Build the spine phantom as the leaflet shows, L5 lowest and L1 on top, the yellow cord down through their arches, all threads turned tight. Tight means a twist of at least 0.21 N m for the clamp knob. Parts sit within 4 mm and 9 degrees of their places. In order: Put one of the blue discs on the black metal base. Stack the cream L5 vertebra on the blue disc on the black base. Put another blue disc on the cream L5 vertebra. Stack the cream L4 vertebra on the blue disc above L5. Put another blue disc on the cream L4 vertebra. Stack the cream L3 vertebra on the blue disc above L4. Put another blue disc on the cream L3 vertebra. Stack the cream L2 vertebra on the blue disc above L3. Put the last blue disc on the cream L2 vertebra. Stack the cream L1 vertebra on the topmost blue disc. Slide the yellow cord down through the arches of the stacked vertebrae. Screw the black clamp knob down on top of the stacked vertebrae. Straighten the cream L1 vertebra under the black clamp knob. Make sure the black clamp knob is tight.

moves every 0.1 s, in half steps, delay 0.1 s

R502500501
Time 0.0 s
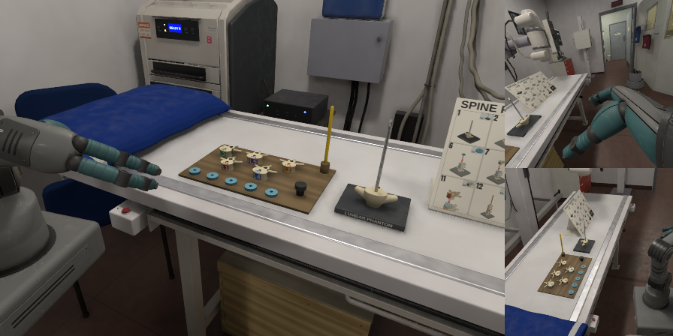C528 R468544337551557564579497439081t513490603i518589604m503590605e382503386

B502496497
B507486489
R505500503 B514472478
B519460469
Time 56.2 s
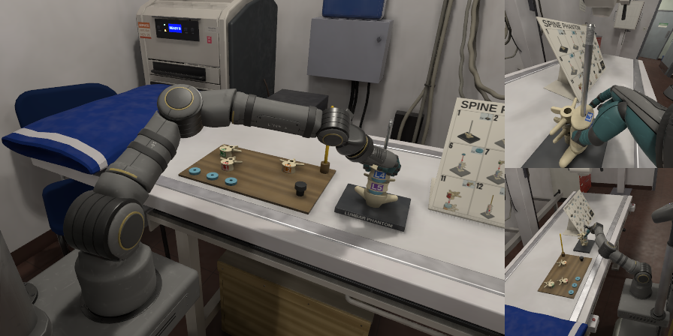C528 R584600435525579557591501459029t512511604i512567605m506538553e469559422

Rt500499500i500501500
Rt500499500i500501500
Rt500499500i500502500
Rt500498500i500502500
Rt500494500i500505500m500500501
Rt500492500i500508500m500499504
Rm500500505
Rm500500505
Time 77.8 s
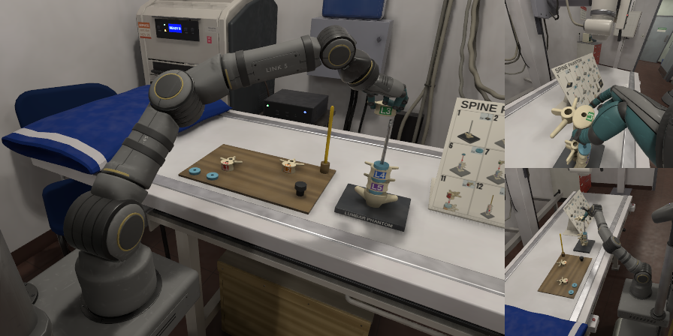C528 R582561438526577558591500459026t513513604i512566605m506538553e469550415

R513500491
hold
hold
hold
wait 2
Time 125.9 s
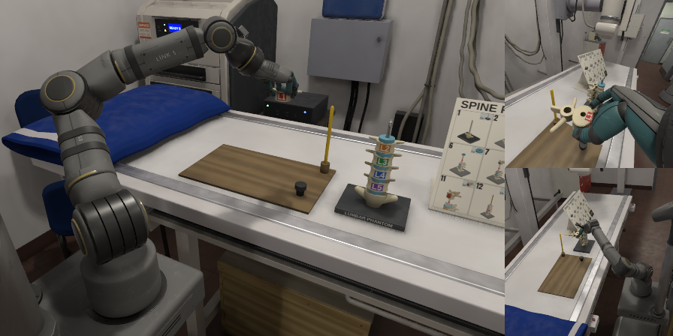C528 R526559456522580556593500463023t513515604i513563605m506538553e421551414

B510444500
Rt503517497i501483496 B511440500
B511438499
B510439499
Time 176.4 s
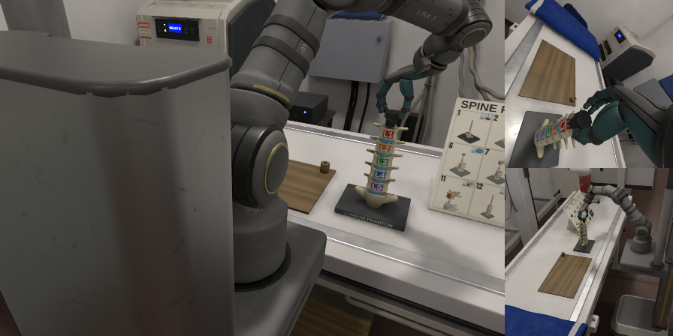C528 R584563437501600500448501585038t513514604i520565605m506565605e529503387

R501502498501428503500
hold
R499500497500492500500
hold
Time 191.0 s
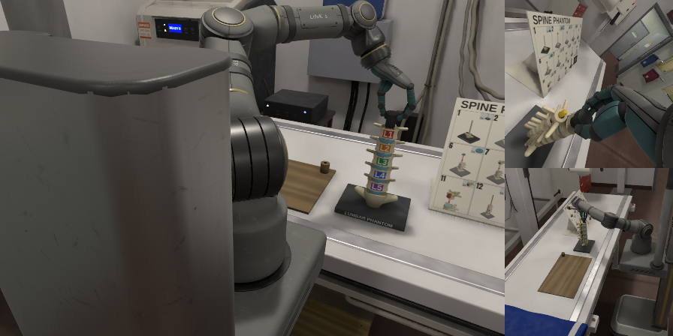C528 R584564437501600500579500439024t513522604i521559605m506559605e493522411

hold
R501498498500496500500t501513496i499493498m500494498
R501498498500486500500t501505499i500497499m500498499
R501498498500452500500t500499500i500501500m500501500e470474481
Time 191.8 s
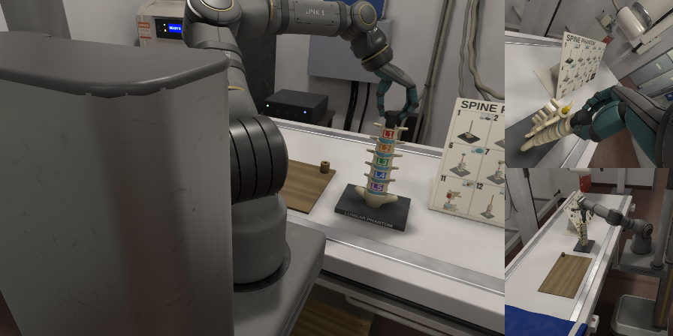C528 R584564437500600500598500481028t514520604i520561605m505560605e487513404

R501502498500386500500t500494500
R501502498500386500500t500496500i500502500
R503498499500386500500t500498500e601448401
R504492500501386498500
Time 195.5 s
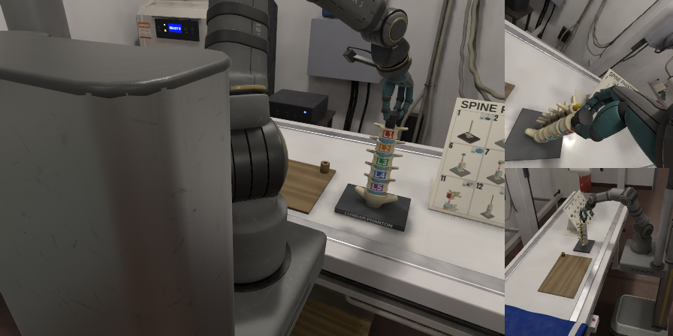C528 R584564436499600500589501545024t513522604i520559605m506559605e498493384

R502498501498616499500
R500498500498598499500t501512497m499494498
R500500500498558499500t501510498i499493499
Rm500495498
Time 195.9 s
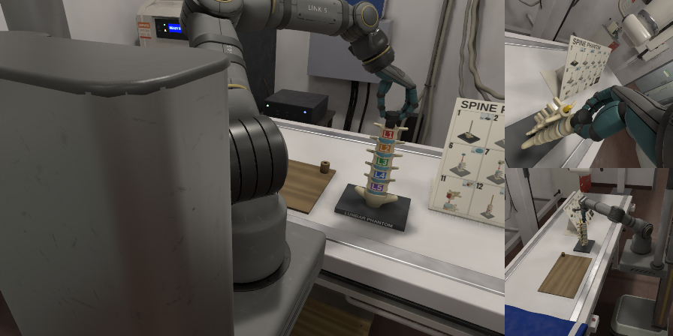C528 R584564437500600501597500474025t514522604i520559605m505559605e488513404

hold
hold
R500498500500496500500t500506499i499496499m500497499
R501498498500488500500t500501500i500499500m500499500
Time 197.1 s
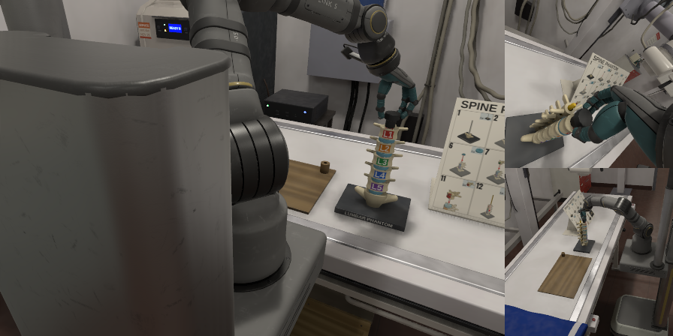C528 R584564436500600500598500520038t513515605i521565606m506565605e491500393

R502498501
R502500501500478500500
R503504499499440502500
R502504497499408502500
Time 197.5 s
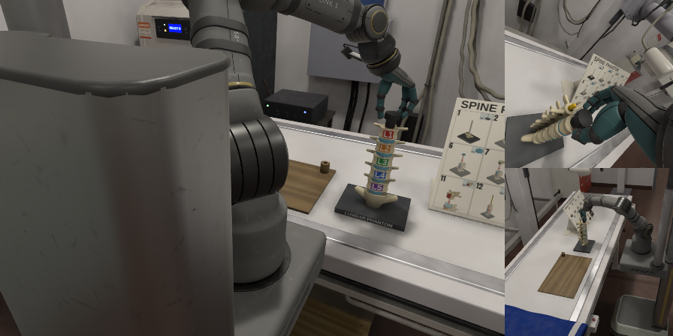C528 R584564437500600500597500523039t513513605i521565606m506565605e492499392

R502498497500392500500
R502492501503388499500
R502492501503388499500
R501494503503388499500e559518516
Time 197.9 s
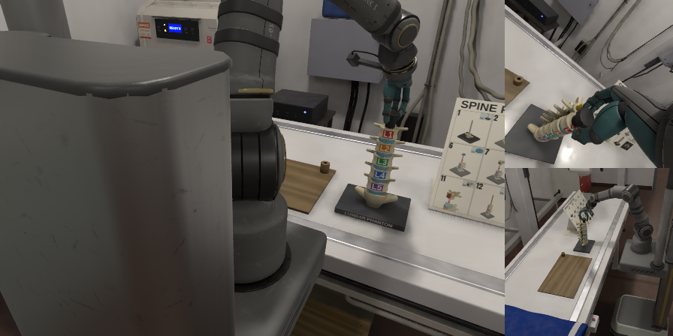C528 R584565436500600499563501577039t513513605i521565606m506565605e508490375

R501498503502388501500
R501500503502386501500
R503502499501388503500
R503502499501388503500
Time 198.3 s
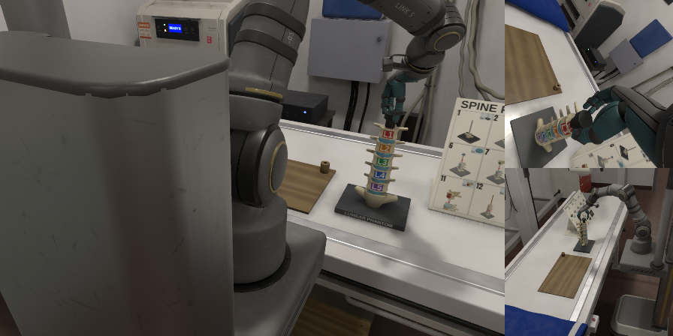C528 R584564437501600499495501600039t513513605i521565606m506565605e520494380

R500502500501388503500
R500502500499388502500
R500502500500390500500
R501500498500412500500
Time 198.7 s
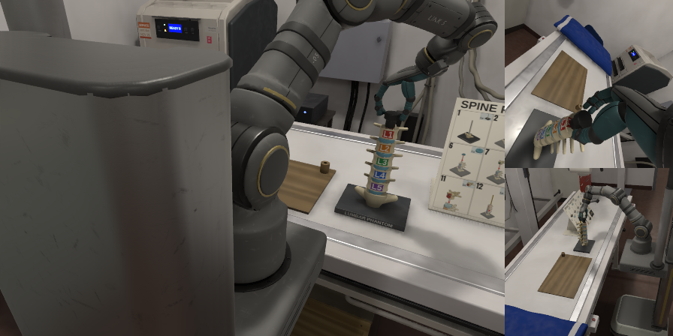C528 R584564437501600500429501570039t513513605i521565606m506565605e535507387

R499500497500450500500
hold
hold
hold
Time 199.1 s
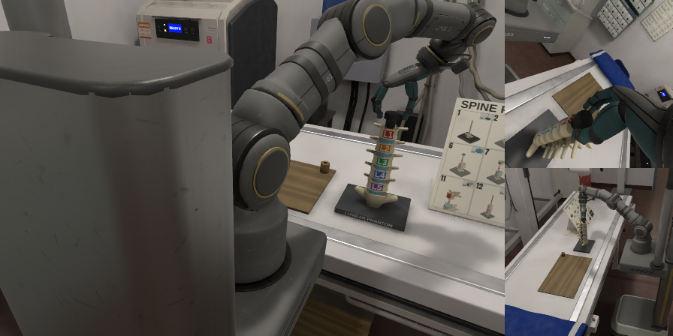C528 R584564436501600500407501537039t513513605i521565606m506565605e542517390

R502498501499504502500t500504500i499496500m500497500
R502498501500508500500t500510500i499491500m500491500
R500500500500512500500t500513500i500487500m500488500
R499500502500518500500t500505499i500497499m500498499
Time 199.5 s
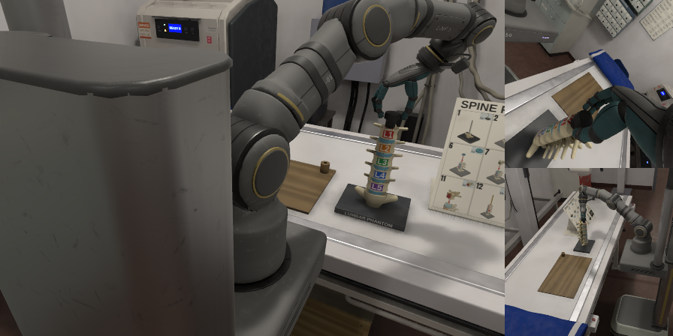C528 R584564436500600500408500539032t513517605i520561606m506562605e542517390

R500498500500548500500t501516495i499493497m499495497e468458491
R500500500500582500500t504530488i498488495m499489494
R500498500503606499500t505536483i497483494m499484493
R497498501502612501500t505534484i497482494
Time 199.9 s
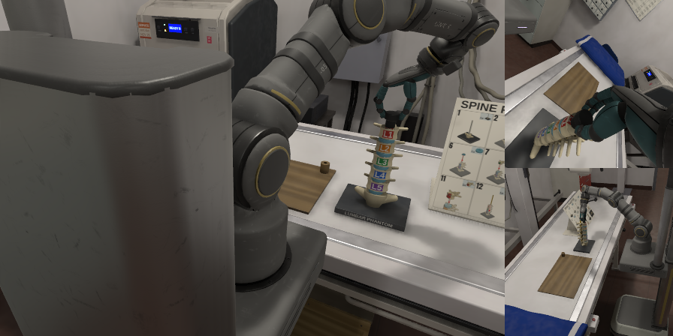C528 R584564436500600499423501564024t512521604i520557605m505558604e537509388

R499498502500614500500t505535484i497481494m500483494
R499498502500614500500
R499498502500614500500
R500498500500612500500e427462463
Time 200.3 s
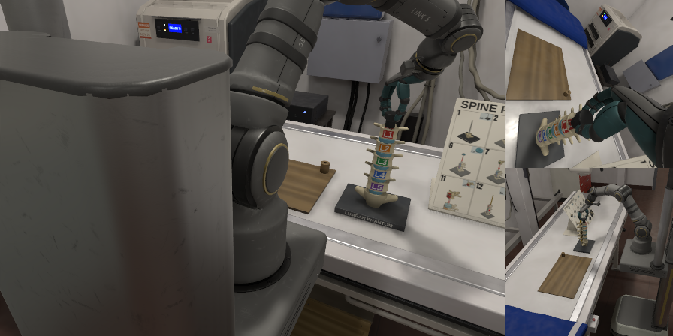C528 R584564436500600500487500599023t511522604i520557605m505558605e522496380

R500498500500610500500
R501500498498610499500
R501502498498608499500
R501502498498608499500t508534484i498481493m499482492e417522563
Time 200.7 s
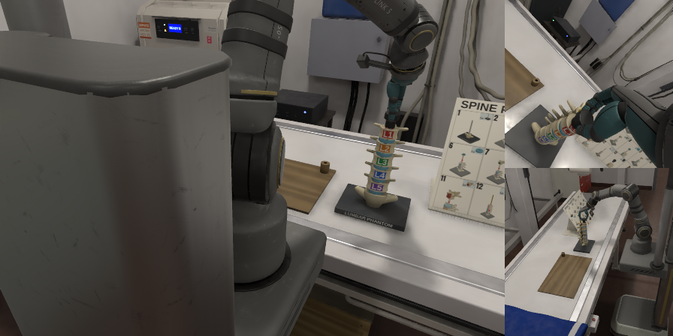C528 R584564437499600500556501583023t510522604i520557605m506559605e510490375

R501500498499610497500
R501498498499610497500
R500498500499580497500
R501498498498542499500t510534484
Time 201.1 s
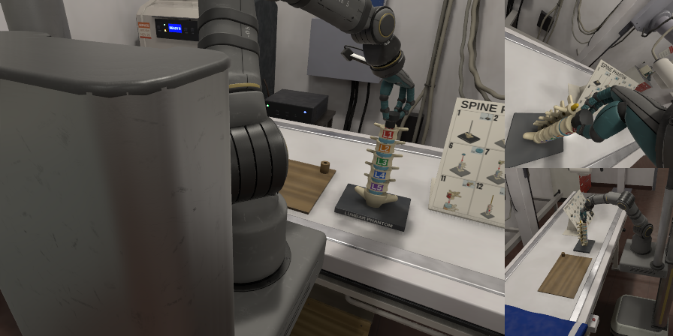C528 R584565437499600501597500526023t509523604i522557605m507559605e494497389

hold
hold
Rt512534484m497481492
R502500497497514501500
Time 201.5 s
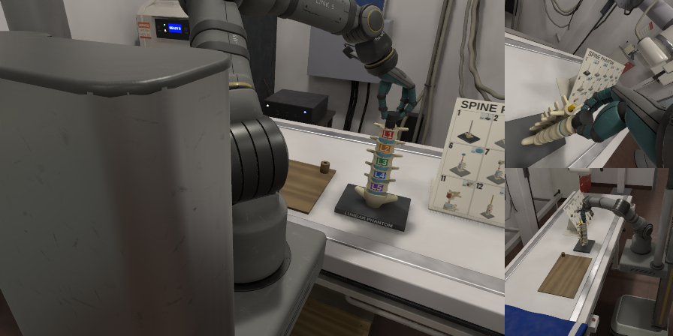C528 R584564437500600501600500508023t509523604i522556605m507559605e490502395

R502502497497550501500
R501506498498570499500
R501506498498554499500t511535483i496481493m501483493
hold
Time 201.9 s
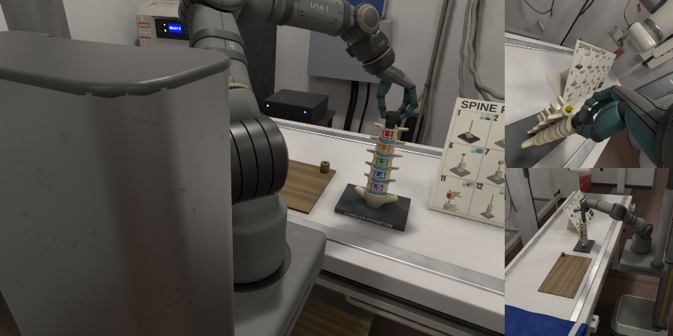C528 R584565437500600501599500484022t510522604i522556605m504558605e488509402

hold
hold
R501506498499504502500t513535483i494481493
R501506498499532502500
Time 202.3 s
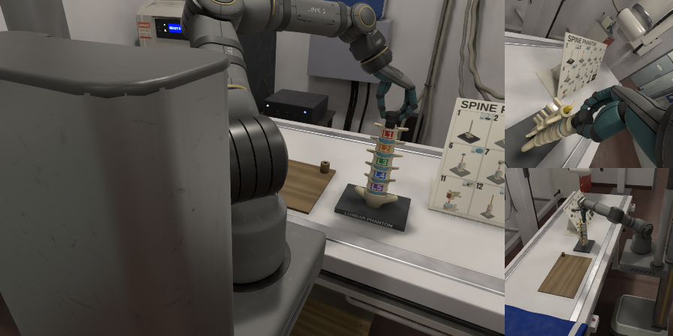C528 R584565437501600501597499474022t510523604i523556605m506558605e489512404

R501508498499566502500
R499510497497566501500
hold
hold
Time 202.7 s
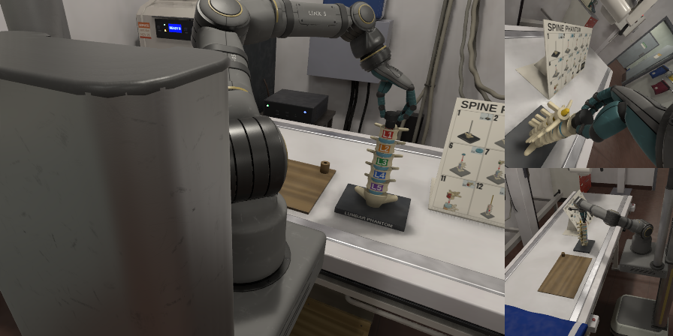C528 R584565437501600501585500447023t510522604i521557605m506558605e492519409

Rt514535482
hold
hold
R503500499500500500500
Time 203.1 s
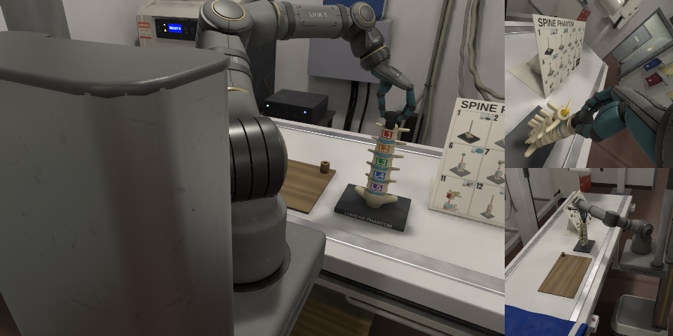C528 R584565437501600501582499443023t512522604i521557605m506558605e493519410

hold
hold
hold
R503500499500500500500
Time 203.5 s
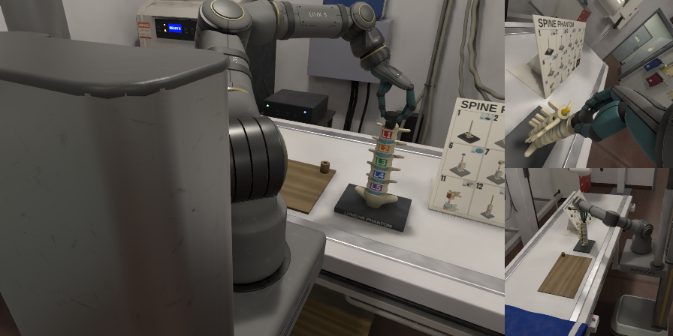C528 R584565437501600501583499444023t514522604i520557605m505558605e492519409

hold
Rt508535483i497479492
hold
R502500501499498502500t506527489i497484495m500488495
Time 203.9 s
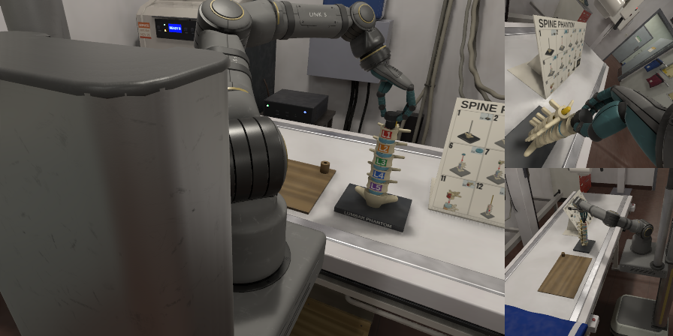C528 R584565436502600501583499444023t516522604i520557605m505557605e492519409

R502504501498476503500t502510498i499495499m500496499
R500508500498452503500t500499500i500501500m500501500
R500506500499456502500i500501500m500502500
R500500500t498499500i500501500m500503500
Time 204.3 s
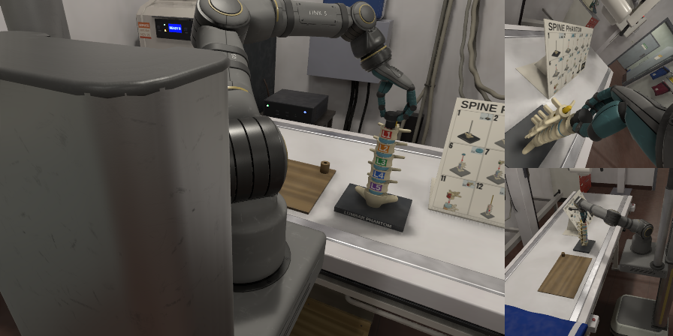C528 R584565436500600500590500456025t517521605i520559606m505557605e491516407

R501486503t499498500i499501500m500502500
R500472500t498493500i499504500m500505500
R496448495t498490499i499510499m500509500
R490428486t497492500i500508499
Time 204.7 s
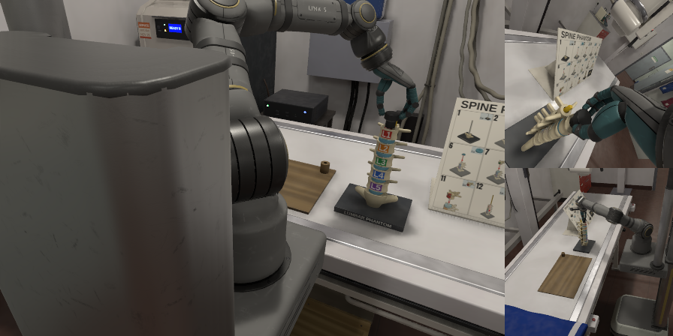C528 R584563437500600500594500465031t516518605i520562606m505561605e490513405

R472422470t498496500i500503500m501503500
R457428456
R454444454
R463460462t499501500e462486471
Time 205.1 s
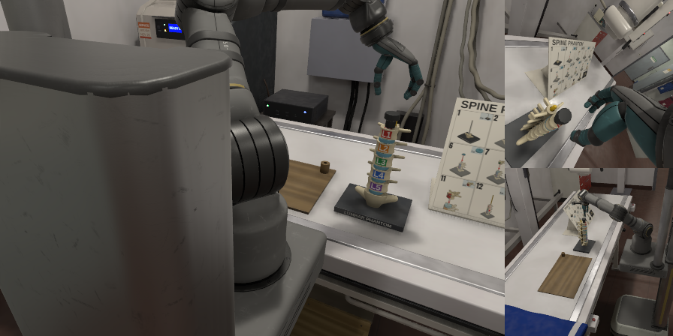C528 R579549432500600500594500466045t514510604i520568605m505568605e485507399

R477476476
R489488488
hold
hold
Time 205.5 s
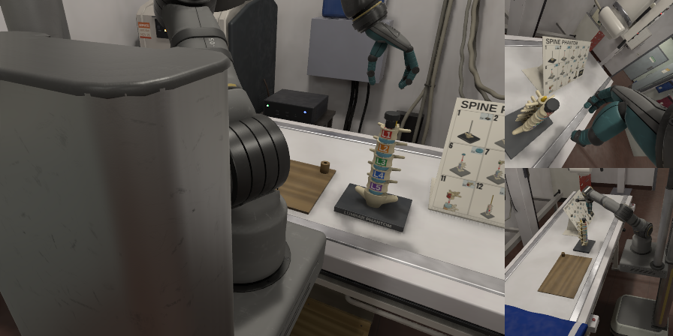C528 R573543426500600500594500466044t513511604i520568606m506567605e480505395

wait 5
R503500499
hold
hold
hold
R507504504500502500500t500494500i500506500m500506500
R512512508500508500500
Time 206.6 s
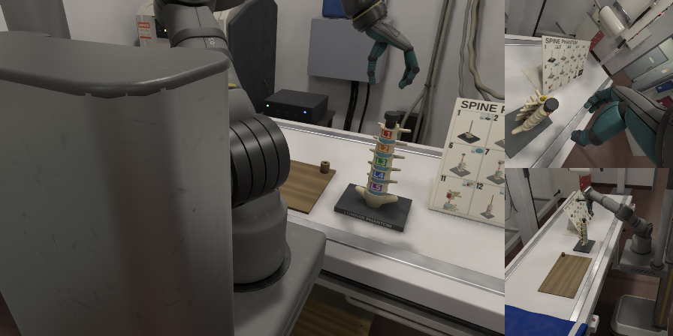C528 R573543426500600500594500465044t513511604i520568606m506567605e480505395

R520524517500518500500
R529536525500526500500
R538548534500532500500
R541554536500534500500
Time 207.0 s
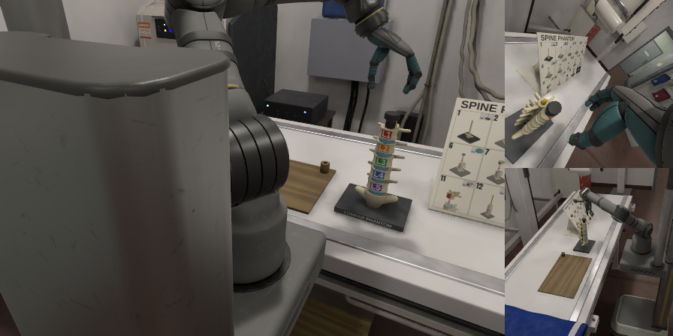C528 R576547429500600500590500456055t513506604i520573606m506573605e484509400

R537550531500532500500
R530544524500528500500
R519536515500518500500
R512532508500510500500
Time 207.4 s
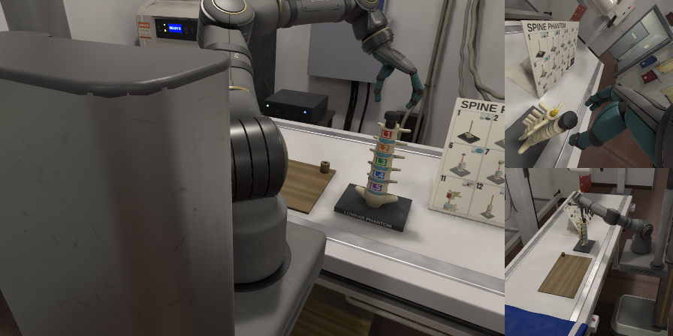C528 R583557435500600500579500438055t513505604i520573606m506573605e494517409

R505534503
R503538502
R502542501
R503542499
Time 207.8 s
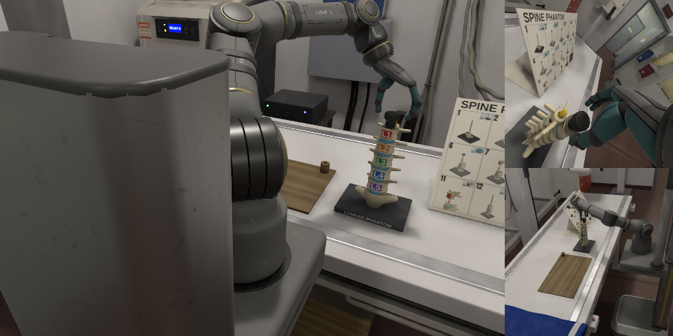C528 R585564436500600499576500435055t513505604i520573606m506573605e496521411

R501540498
R501538498
R500528500
R500518500
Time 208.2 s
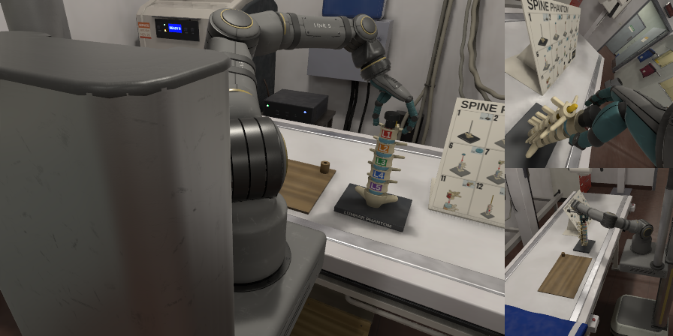C528 R585572436500600499576500435055t513505604i520573606m506573605e496523412

hold
hold
hold
Rt500504500i500498500m500497500
R501498498503500499500t500510500i500493500m500492500
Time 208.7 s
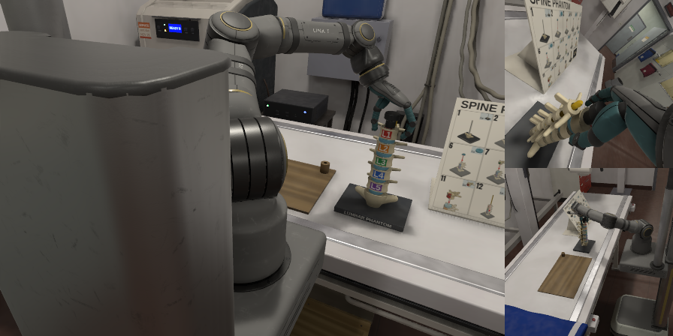C528 R585574436500600499576500435055t513505604i520573606m506573605e495524412

Rt500513500i500489500m500488500
Rt500512500i500489500m500488500
R503500499t500499500i500492500m500493500
Rt501509498i500499499m499498498
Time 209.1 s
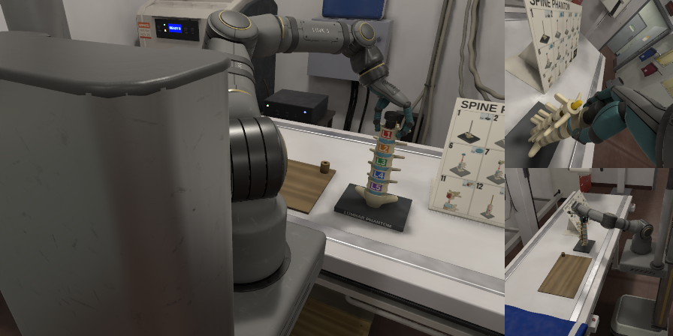C528 R584574436500600501576500435037t513514605i520563606m506563606e495524412

Rt502524494i499493498m499492497
Rt504537486i499487496m499486494
Rt503535487i499486496
R502500497500496500500t503537486i498483496m500482494
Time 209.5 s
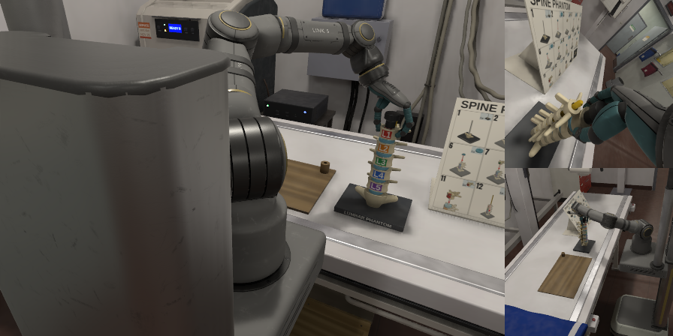C528 R584574437500600501576500435033t513516604i520562605m505563605e495524412

R502504497500486500500t503536486m500481494
R502508497500478500500
R502510497500474500500
R504512498500478500500
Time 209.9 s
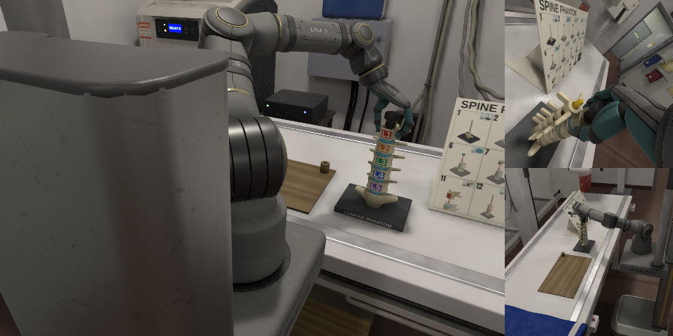C528 R584574437500600501582500442033t515516604i520561605m505562605e493522411

hold
Rt498537485m500484494
hold
hold
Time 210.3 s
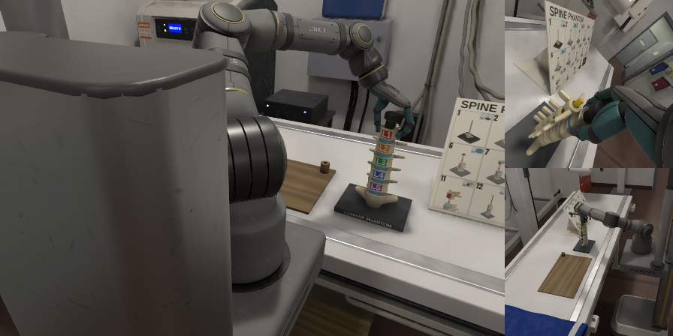C528 R584574436501600501586500448032t517516604i519561605m504561605e492520410

R503510499499498502500t497536485
R503510499499488502500
R504508498499482502500t496536486m501483494
R504508498500484500500
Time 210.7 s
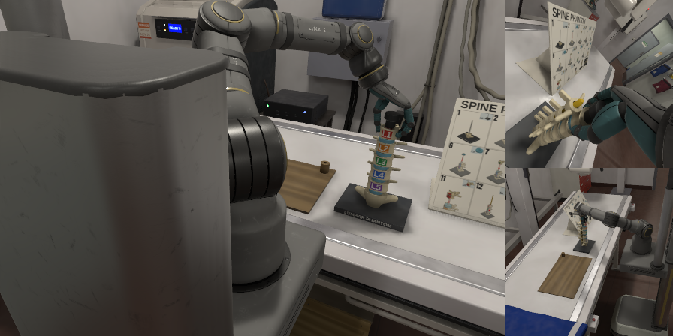C528 R584574437500600501588500452032t517517604i519561605m504561605e492520410

hold
Rt495536485
hold
hold
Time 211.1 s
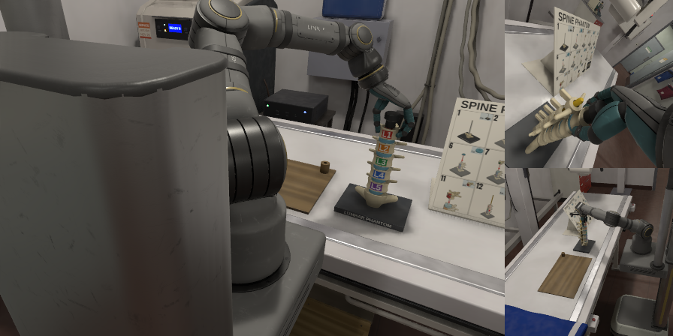C528 R584574436501600501590500456032t515516604i519561605m504561604e491519409

R504508500499494502500
R504508500499484502500
R503508499499482502500
hold
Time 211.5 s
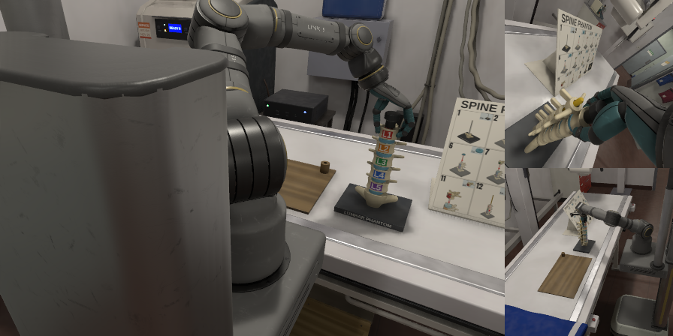C528 R584574436500600500592500460032t514516604i519561605m504561604e490518408

R504508500500494500500
hold
hold
R504508500499496502500
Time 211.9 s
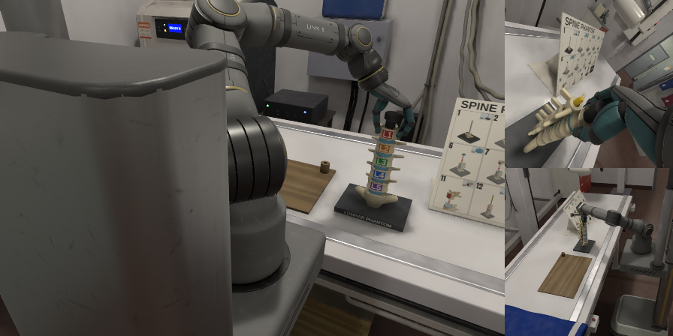C528 R584575436501600500593499463032t513516604i519561605m504561604e490517408

R504508500499486502500t497536486i499484496
R504508500501480503500
R504508500502482501500
hold
